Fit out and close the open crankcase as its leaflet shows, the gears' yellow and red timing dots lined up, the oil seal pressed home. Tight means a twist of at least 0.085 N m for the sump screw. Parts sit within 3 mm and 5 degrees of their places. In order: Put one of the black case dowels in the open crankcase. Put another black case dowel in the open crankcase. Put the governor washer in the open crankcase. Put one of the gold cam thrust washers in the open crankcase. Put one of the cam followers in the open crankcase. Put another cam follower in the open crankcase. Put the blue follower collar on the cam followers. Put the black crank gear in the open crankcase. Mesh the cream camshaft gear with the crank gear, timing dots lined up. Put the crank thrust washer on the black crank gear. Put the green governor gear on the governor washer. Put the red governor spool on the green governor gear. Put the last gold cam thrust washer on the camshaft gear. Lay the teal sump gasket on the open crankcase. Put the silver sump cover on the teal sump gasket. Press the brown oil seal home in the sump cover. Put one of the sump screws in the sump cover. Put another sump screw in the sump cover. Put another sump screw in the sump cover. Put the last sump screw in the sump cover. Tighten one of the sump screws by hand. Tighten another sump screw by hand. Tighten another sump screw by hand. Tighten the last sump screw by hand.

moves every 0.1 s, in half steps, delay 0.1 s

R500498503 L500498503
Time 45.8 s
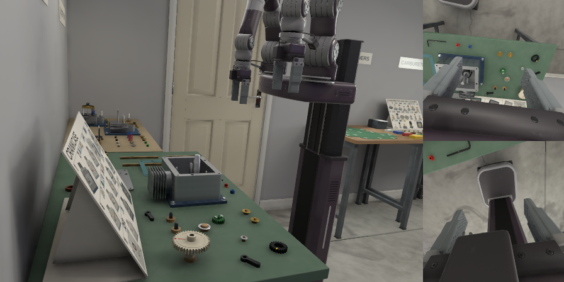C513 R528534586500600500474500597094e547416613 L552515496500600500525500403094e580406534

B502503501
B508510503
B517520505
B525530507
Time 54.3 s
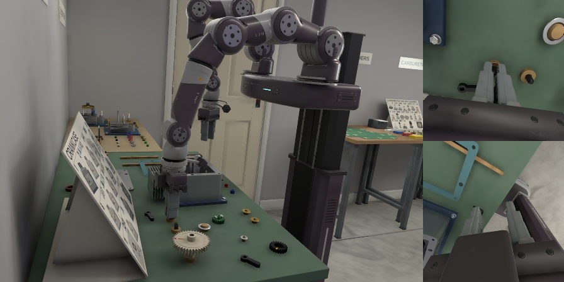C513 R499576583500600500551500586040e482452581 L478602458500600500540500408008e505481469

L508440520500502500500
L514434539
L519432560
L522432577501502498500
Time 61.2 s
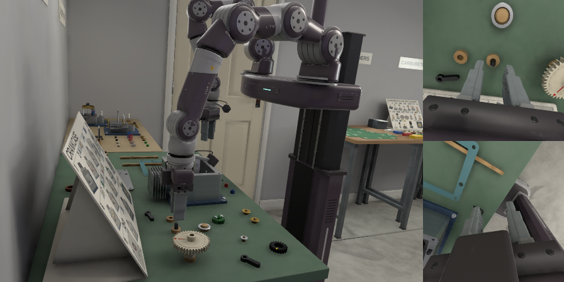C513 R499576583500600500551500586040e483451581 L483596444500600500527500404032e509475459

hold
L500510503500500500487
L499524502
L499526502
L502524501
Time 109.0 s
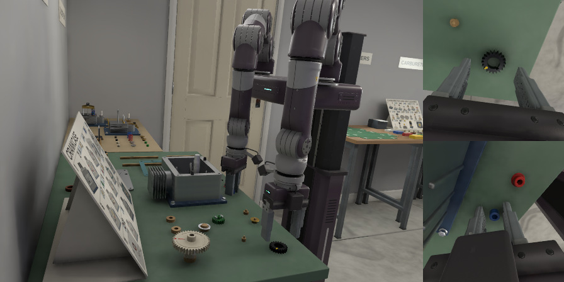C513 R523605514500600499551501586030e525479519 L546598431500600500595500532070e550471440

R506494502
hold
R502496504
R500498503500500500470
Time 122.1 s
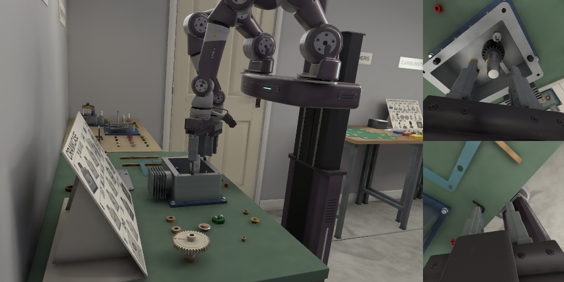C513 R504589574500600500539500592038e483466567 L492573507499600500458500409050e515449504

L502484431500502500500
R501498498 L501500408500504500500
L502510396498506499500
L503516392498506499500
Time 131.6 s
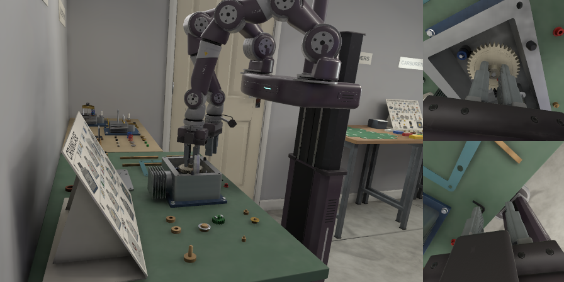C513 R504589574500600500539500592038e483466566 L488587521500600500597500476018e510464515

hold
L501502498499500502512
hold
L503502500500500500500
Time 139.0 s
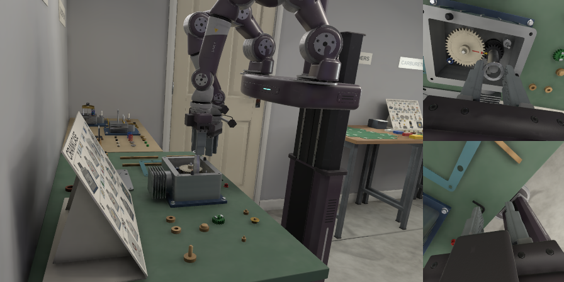C513 R504589574500600500539500592038e483466566 L492571507500600499534499406032e515447505

hold
hold
L502504501
L502510501
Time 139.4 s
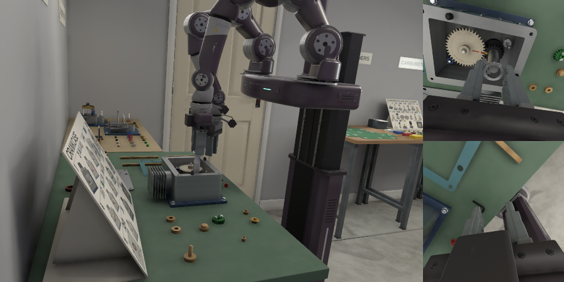C513 R504589574500600500539500592038e483466566 L492571507500600500535500406032e515447505

L501510498
L501506498
L503504500
L503506500
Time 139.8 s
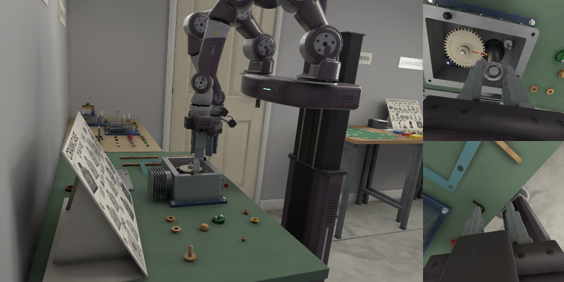C513 R504589574500600500539500592038e483466566 L492573507500600500535500406032e514449505

L503506500
L503506500
L502506501
L502508501
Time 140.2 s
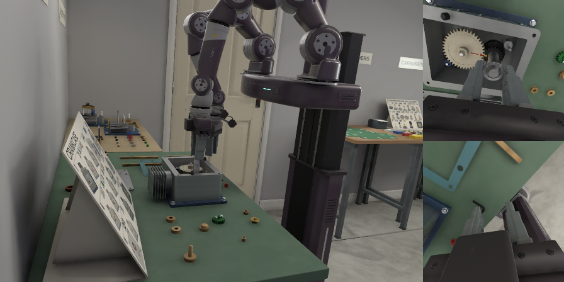C513 R504589574500600500539500592038e483466566 L492575507500600500535500406032e514451505

hold
hold
hold
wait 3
L502498497
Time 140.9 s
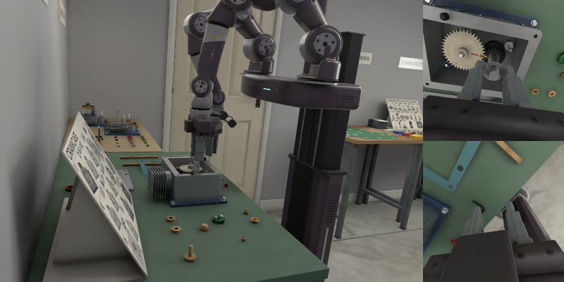C513 R504589574500600500539500592038e483466566 L492576507500600500535500406032e513451505

hold
hold
hold
L503514500
L503530500
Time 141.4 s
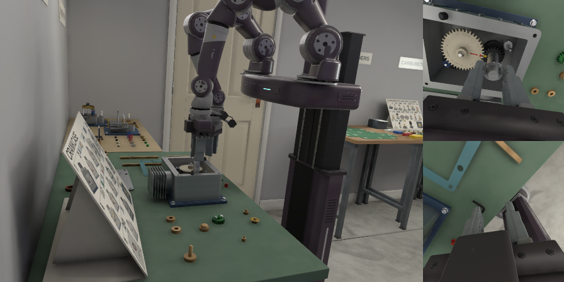C513 R504589574500600500539500592038e483466566 L492576506500600500535500406032e513451504

L503536500
L501536498
L501534498
L501532498
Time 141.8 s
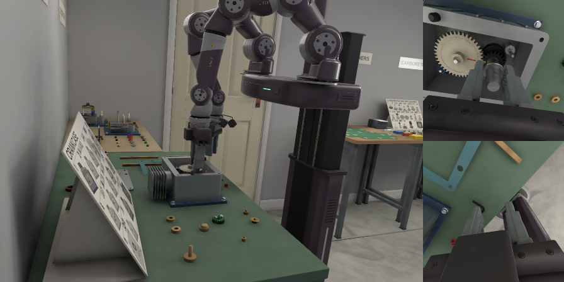C513 R504589574500600500539500592038e483466566 L492583507500600500535500406032e511458505

L503524500
L503514500
hold
L503500500
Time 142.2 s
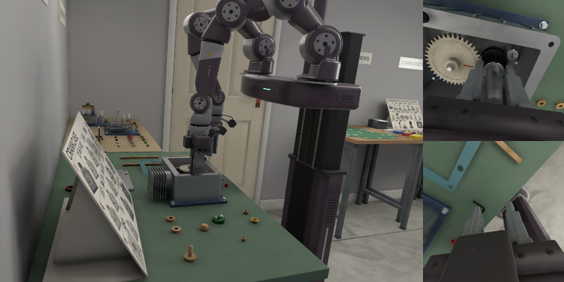C513 R504589574500600500539500592038e483466566 L492589507500600500534500406032e510463505

hold
hold
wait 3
L503500500500502500510
L503500500500502500508
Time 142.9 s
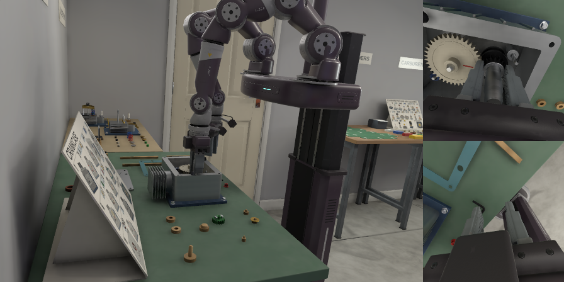C513 R504589574500600500539500592038e483466566 L492589507500600500534500406032e509463505

L503500500500500500500
hold
L500498500
L501484498
L503464500
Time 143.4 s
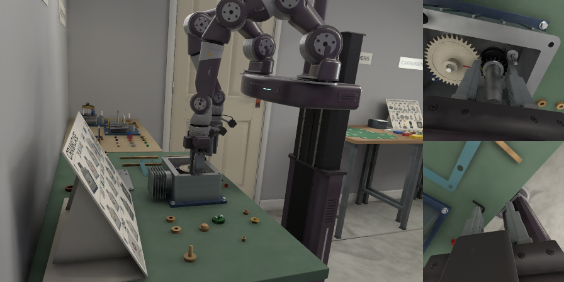C513 R504589574500600500539500592038e483466566 L493589506500600500534500406040e509463505

L503438500
L503418500500500500503
L505424493
L508444486500498500500
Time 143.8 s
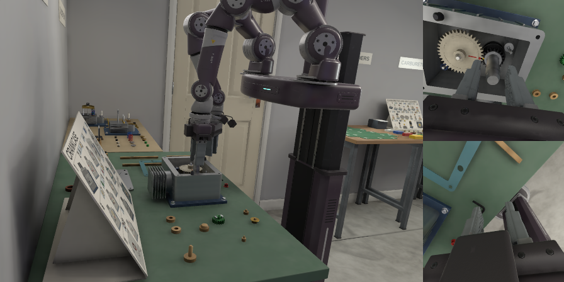C513 R504589574500600500539500592038e483466566 L493577506500600500534500406043e513452504

L517468463500494500500
L527488438500490500500
L533508423500488500500
L534526417498488499500
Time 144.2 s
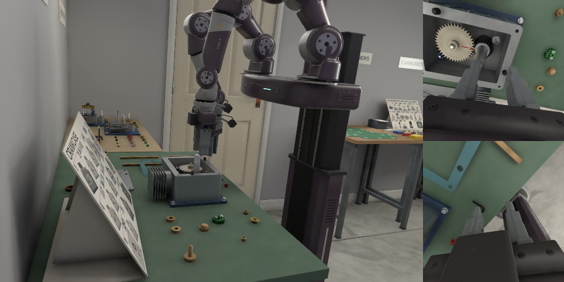C513 R504589574500600500539500592038e483466567 L496569499499600500538500407043e517444498

L536542415498488499500
L536552418500488500500
L535560419500488500500
L533566423498490499500
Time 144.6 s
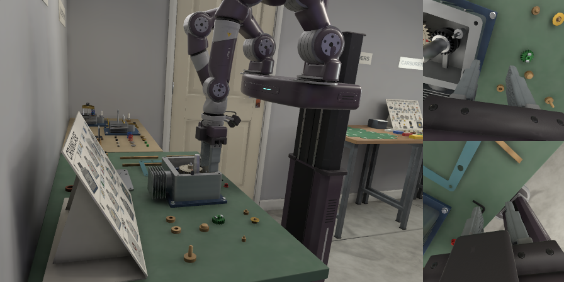C513 R504589574500600500539500592038e483466567 L503577481500600500546500411043e517451484

L532568427497490500500
L528566432499490502500
L520554451499494502500
L511540471499496502500
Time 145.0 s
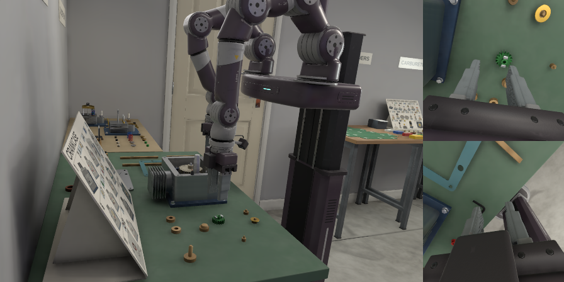C513 R504589574500600500539500592038e483466567 L510593464500600500553500415043e518467467

L505522486
Le533514516
Le529508518
Le528504520
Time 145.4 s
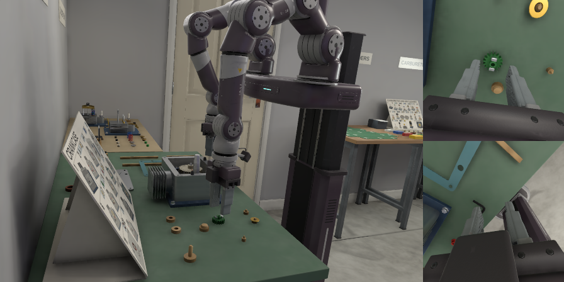C513 R504589574500600500539500592038e483466567 L511597461500600500554500416043e519470465

Le526506518
Le526506518
Le525506517
L499498502
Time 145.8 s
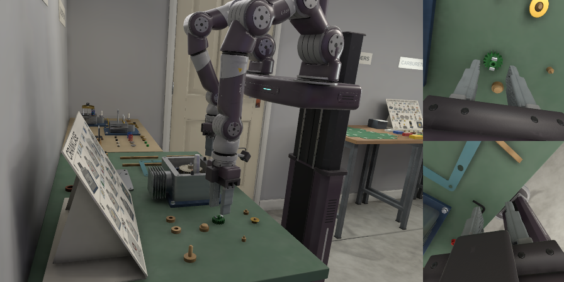C513 R504589574500600500539500592038e483466566 L511597461500600500554500416043e520470466

L500498503
hold
hold
L498512499500504500482
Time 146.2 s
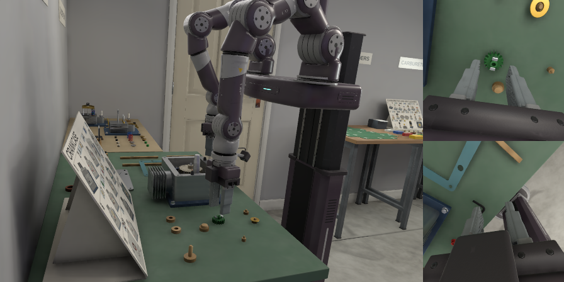C513 R504589574500600500539500592038e483466566 L511597461500600500554500416043e520470466

L497524498500506500500
L500524500500504500500
L500516500
L502512501
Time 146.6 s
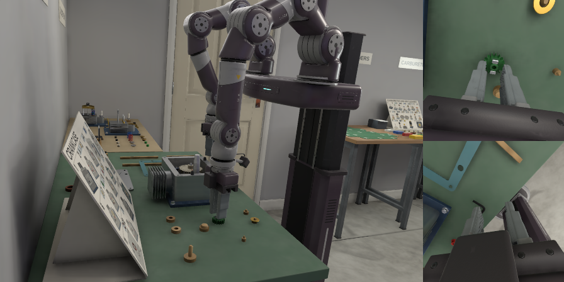C513 R504589574500600500539500592038e483466566 L510602461500600500552500414025e519475466

L502510501
hold
hold
hold
